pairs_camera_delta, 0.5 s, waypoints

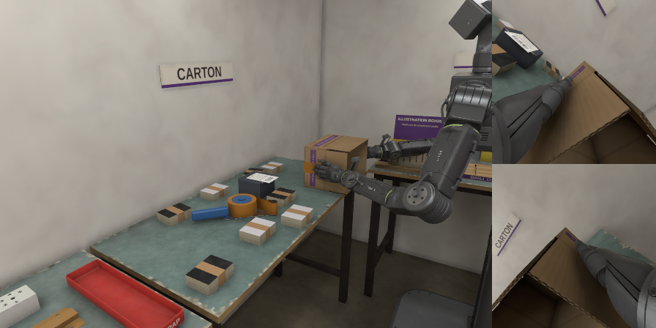R 495 -50 1472, -81 24 -54, -58 -16 80, 25, tips 46 87 62, 22 120 82, 3 128 86, -15 121 82, -33 103 71. L 375 10 1321, 37 -27 89, 92 0 -39, 25, tips 47 -87 62, 23 -121 81, 4 -129 85, -14 -121 83, -33 -100 76. Base. Camera 531, -4 -95 -30

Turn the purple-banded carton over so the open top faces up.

R: position x=+0 y=-9 z=+1 rotation rx=-0.1 ry=+0.0 rz=-0.1 grip=-1 thumb thumb_x=+0 thumb_y=+0 thumb_z=+0 index index_x=+0 index_y=+0 index_z=-1 middle middle_x=+0 middle_y=+0 middle_z=-1 ring ring_x=+0 ring_y=+0 ring_z=+0 little little_x=+0 little_y=+0 little_z=+0 | L: position x=+0 y=-1 z=+1 rotation rx=-0.1 ry=+0.1 rz=+0.0 grip=+1 thumb thumb_x=+0 thumb_y=-1 thumb_z=+0 index index_x=+0 index_y=+1 index_z=+1 middle middle_x=+0 middle_y=+0 middle_z=+0 ring ring_x=-1 ring_y=+0 ring_z=-1 little little_x=-1 little_y=-4 little_z=-5
